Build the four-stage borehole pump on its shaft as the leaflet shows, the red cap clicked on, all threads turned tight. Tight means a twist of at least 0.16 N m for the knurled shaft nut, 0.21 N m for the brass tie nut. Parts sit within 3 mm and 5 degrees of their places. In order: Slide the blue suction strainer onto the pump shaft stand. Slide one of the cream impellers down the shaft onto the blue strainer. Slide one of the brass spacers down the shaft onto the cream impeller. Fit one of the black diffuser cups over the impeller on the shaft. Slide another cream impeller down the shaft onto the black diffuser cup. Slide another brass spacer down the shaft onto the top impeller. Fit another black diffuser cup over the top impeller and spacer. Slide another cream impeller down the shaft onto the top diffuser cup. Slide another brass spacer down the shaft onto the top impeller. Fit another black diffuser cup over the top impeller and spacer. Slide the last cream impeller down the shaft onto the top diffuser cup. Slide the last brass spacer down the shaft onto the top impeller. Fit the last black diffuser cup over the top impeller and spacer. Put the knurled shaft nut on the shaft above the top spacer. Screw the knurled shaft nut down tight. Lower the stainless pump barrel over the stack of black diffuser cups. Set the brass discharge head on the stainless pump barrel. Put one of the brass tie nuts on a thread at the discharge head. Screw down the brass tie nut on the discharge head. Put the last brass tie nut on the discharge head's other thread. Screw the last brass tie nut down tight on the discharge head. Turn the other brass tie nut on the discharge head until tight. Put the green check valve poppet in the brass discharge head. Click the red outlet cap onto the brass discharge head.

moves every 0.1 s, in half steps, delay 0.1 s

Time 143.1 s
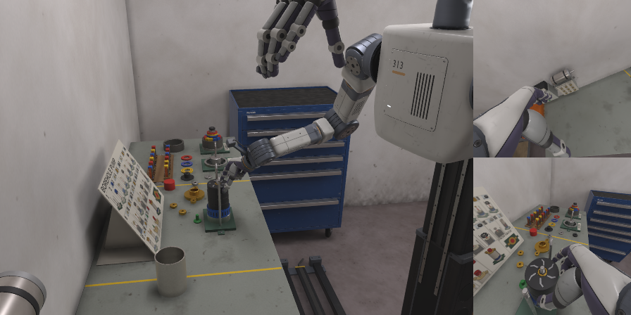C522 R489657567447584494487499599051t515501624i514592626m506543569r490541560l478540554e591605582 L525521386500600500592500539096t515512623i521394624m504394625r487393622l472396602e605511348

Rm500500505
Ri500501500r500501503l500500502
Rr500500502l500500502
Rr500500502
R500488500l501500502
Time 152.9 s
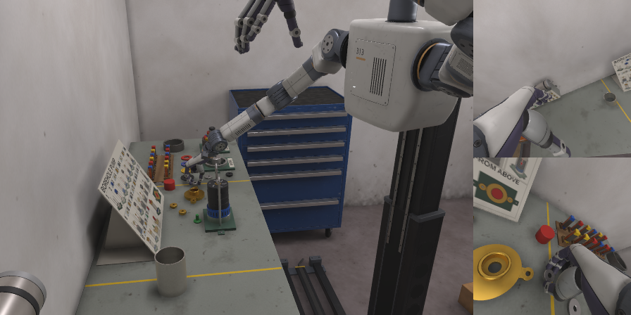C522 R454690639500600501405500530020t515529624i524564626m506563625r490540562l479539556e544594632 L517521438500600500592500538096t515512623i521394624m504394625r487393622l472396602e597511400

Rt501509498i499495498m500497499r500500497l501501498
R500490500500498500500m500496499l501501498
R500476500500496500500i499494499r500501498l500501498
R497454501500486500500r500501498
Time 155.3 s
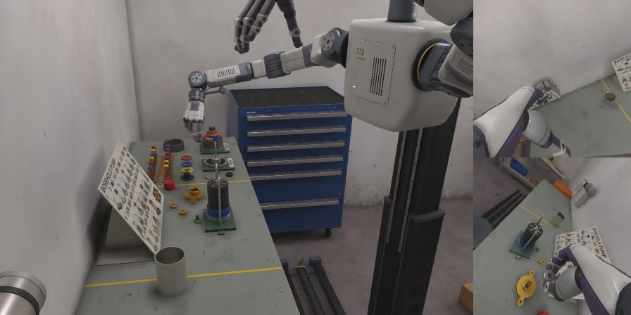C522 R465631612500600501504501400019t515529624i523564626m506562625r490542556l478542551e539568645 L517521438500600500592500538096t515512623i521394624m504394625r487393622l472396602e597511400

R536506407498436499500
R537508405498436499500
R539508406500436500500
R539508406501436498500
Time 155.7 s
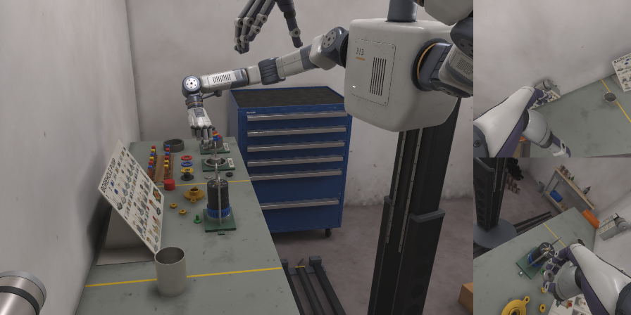C522 R473632594500600500548500412019t515529624i523564626m506562625r490542556l478542551e533575637 L517521438500600500592500538096t515512623i521394624m504394625r487393622l472396602e597511400

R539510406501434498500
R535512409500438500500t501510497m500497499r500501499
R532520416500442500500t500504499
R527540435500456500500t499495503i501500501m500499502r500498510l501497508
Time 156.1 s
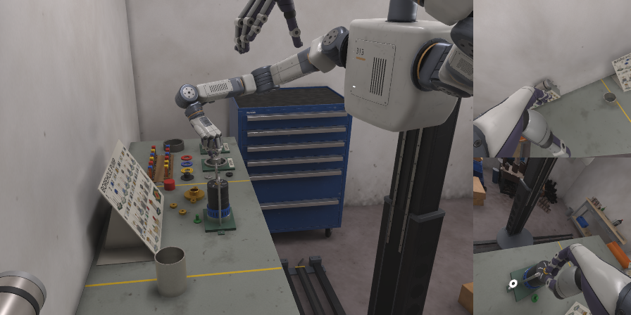C522 R480634575499600500581501441002t516540621i522557624m506558623r490543556l478542551e526581626 L517521438500600500592500538096t515512623i521394624m504394625r487393622l472396602e597511400

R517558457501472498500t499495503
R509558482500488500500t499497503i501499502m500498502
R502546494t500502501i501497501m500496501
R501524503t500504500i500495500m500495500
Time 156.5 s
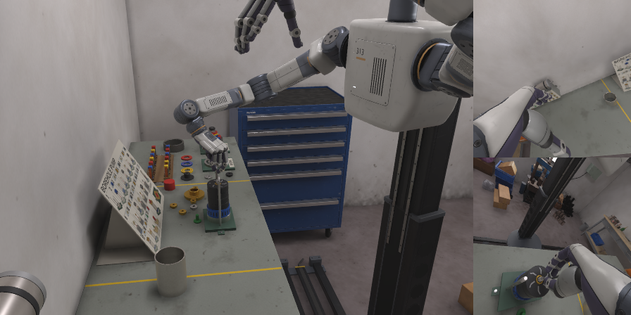C522 R483644567500600500590501457006t515536624i524557626m506557625r490540566l479539559e525586619 L517521438500600500592500538096t515512623i521394624m504394625r487393622l472396602e597511400

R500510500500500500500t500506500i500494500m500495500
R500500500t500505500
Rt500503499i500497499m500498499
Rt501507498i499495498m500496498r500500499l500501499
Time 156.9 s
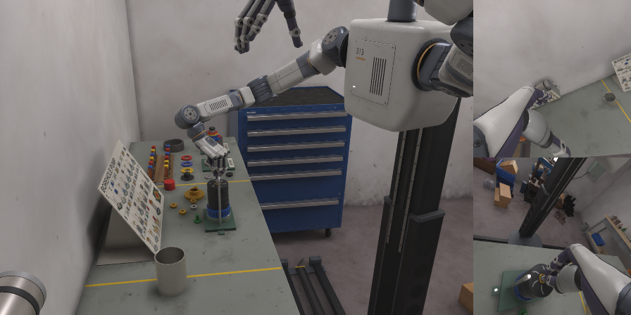C522 R483647567500600500590501457000t515541625i524552626m506552626r490540566l479539559e525586619 L517521438500600500592500538096t515512623i521394624m504394625r487393622l472396602e597511400

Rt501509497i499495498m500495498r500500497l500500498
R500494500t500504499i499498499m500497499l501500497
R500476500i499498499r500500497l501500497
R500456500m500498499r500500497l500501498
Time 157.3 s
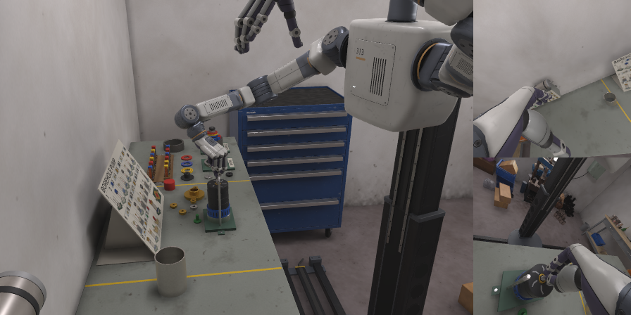C522 R483646567500600500590501457000t515542624i524551625m506550625r490540563l479539557e524586619 L517521438500600500592500538096t515512623i521394624m504394625r487393622l472396602e597511400

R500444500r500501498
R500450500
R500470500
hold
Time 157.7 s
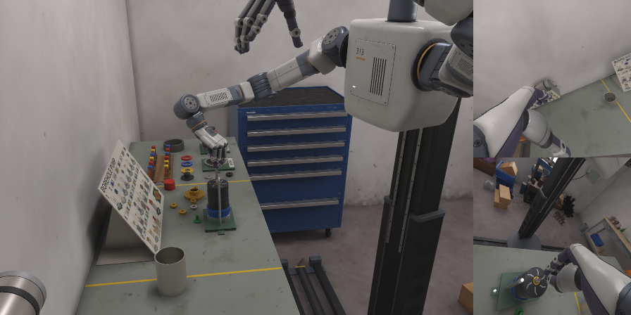C522 R483636567499600500590501457000t515542624i524551625m506550625r490541561l479540555e524583621 L517521438500600500592500538096t515512623i521394624m504394625r487393622l472396602e597511400

R500500500
hold
hold
Rt500496501i501505502m500506502
Rt500480503i503525504m501529504r500500502l500500502
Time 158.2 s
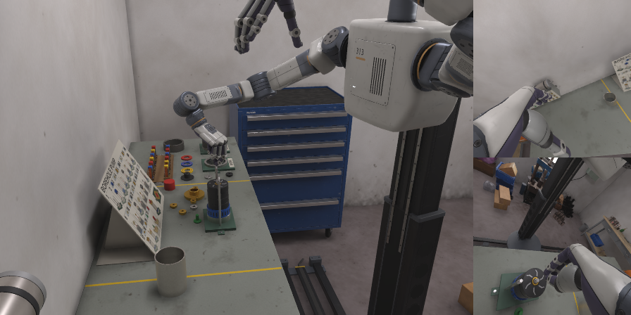C522 R483635567500600500590501457000t515542624i524552626m506552626r490541561l479540555e524583621 L517521438500600500592500538096t515512623i521394624m504394625r487393622l472396602e597511400

Rt498459501i501548500m502548501r500499505l501499503
Rt500452498i500545497m500545498
Ri499531495r500500502l500499502
Rt501482496i498515496m498512497r500500501l500500502
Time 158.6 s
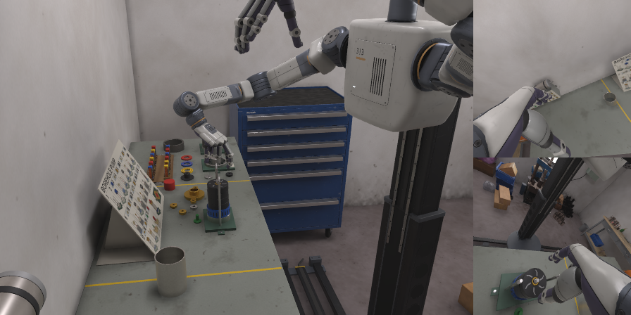C522 R483635567500600500590501457092t515494625i525599626m507602626r490540565l479539558e524583621 L517521438500600500592500538096t515512623i521394624m504394625r487393622l472396602e597511400

hold
hold
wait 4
R499500502500502500500t500502501i500499501m500498501
R490506509500512500500t500518502i500488501m500487500
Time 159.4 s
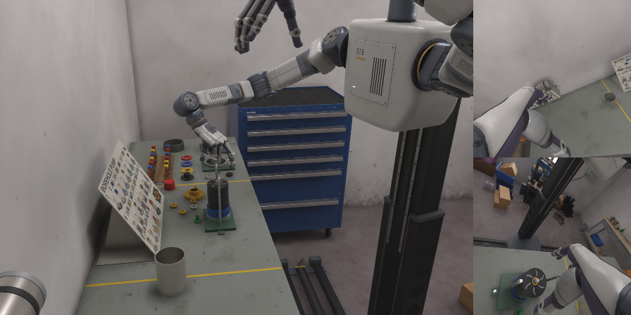C522 R483635567500600500590501457096t515488623i524605624m506606625r490540566l479539560e524583621 L517521438500600500592500538096t515512623i521394624m504394625r487393622l472396602e597511400

R477512519500524500500t500517502i500487501
R464522531500540500500i500488500m500489500
R453528537500554500500t500508499i500489500m500488500
R449534540500562500500t500510499i500489500m500488500
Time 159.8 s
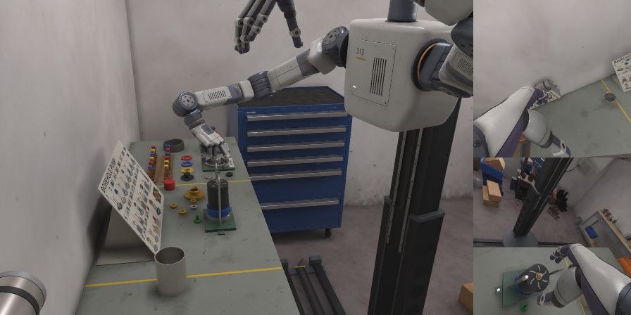C522 R478638572500600501579500439071t515505625i523590625m506592625r490540566l479539560e525583623 L517521438500600500592500538096t515512623i521394624m504394625r487393622l472396602e597511400

R452538539499562502500t500512500i500489500m500488500
R456544538499564502500t500511500i500489500m500488500
R460546533499564502500t500502500i500499500m500499500l500500499
R464550529500564500500t501506499i500497499m500497499r500500498l500500498
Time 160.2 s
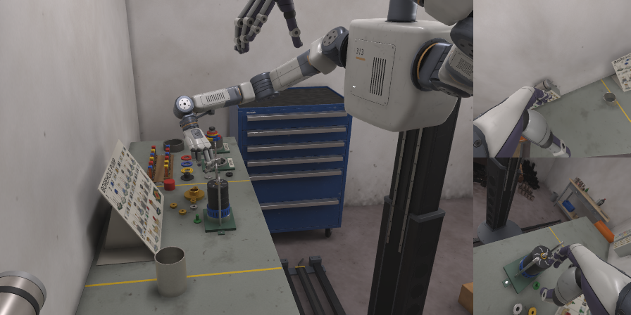C522 R468647579500600500545500411043t515518625i523576626m506577625r490540566l479539560e529585626 L517521438500600500592500538096t515512623i521394624m504394625r487393622l472396602e597511400

R468552526500564500500t500498500i500499500m500499500r499500500l501500500
R471558523501564503500t500503500i500495500m500496500l501500500e526514515
R476562521501564503500m501496500r500500501l500500501
R481562516499562502500t500504500i500499500m500499500
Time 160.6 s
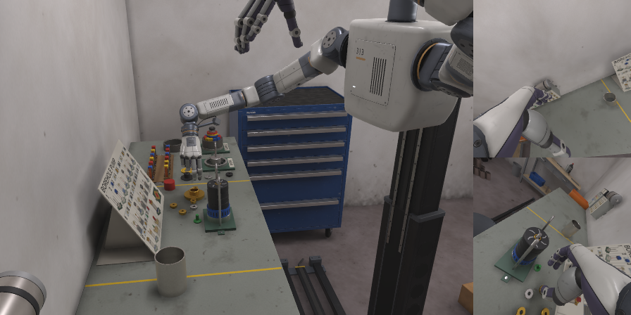C522 R462658585500600500502500400040t515519624i523574625m506575625r490540566l479539559e534588628 L517521438500600500592500538096t515512623i521394624m504394625r487393622l472396602e597511400

R484566513499564502500t500499500i501500500
R487570510501564503500t499500500m500499500
R491574507502564501500t500499500i500499500
R495572502500560500500
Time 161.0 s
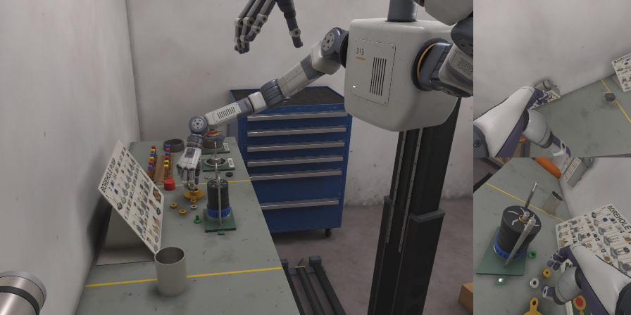C522 R459671587500600500459500409038t515520624i524573625m506573625r490540566l479539560e540594628 L517521438500600500592500538096t515512623i521394624m504394625r487393622l472396602e597511400

R497570501499556502500
R499556497499542502500
R501538498501530503500
R499518497
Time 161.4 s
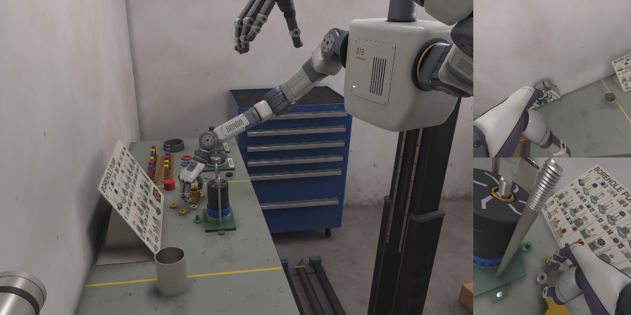C522 R458684588500600499430500429037t515520624i524572625m506573625r490540566l479539560e543599626 L517521438500600500592500538096t515512623i521394624m504394625r487393622l472396602e597511400

R501506498500506500500
hold
R500500500500500500500
hold
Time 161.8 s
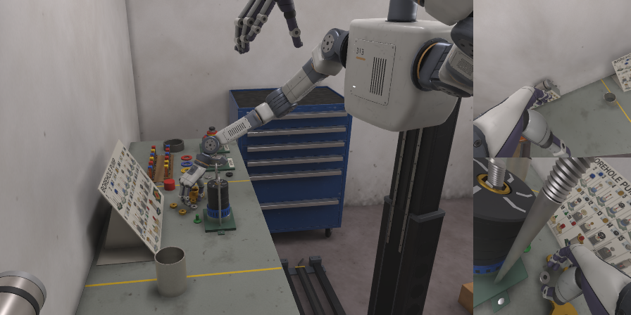C522 R458685588500600500426500433037t515520624i524572625m506573625r490540566l479539560e544599625 L517521438500600500592500538096t515512623i521394624m504394625r487393622l472396602e597511400

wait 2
R500510500
R502522501
R501526498t500505500i500498500m500498500r500500499l500500499
R501522498t500503500i500497500m500497500r500500501l501500500
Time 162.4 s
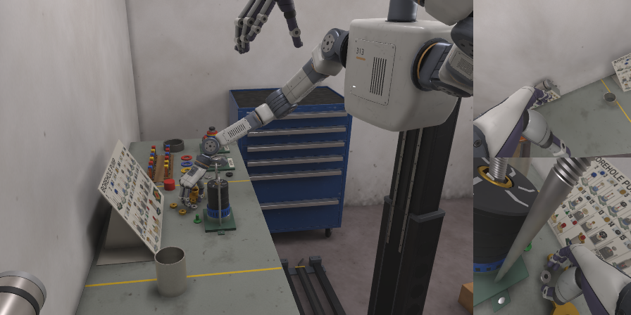C522 R458688588500600500426500432037t515520624i524572625m506573625r490540566l479539559e543601623 L517521438500600500592500538096t515512623i521394624m504394625r487393622l472396602e597511400

R500514500t500504500m500498500r500500499
R500506500t500499500i500499500m500501500r500500501l500500501
Rt499500500m500499500
Rt500504500i500495500m500495500
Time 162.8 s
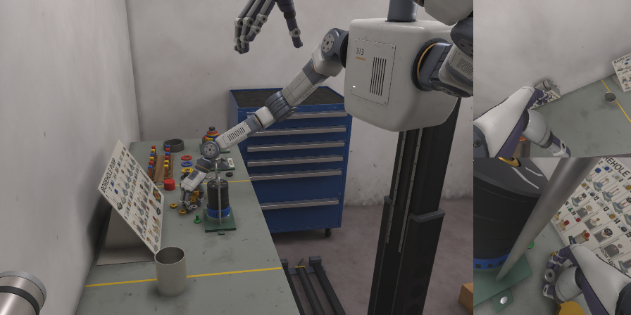C522 R458690588500600500426500432032t515524624i524570625m506571625r490540566l479539560e543602622 L517521438500600500592500538096t515512623i521394624m504394625r487393622l472396602e597511400

Rm500495500
Rt500505500i500495500m500495500
Rt500504500i500495500m500495500
Rt500499500i500495500
